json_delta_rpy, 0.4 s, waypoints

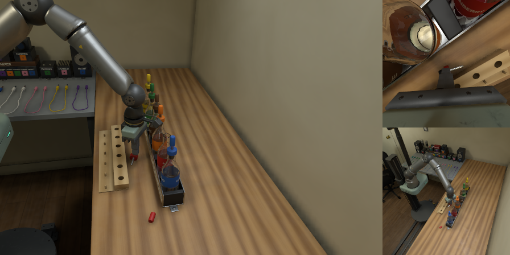R 582 -41 42, 0 0 -100, -49 -87 0, 0. Base. Camera 516 -839 655, 27 80 -53, 96 -27 9

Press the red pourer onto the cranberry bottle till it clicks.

{"arm": {"position": {"x": 0.4, "y": 0.3, "z": 6.1}, "rotation": {"roll": -0.1, "pitch": 0.0, "yaw": 0.0}}, "base": {"forward": 0.0, "left": -0.1, "turn_left": 0.0}}
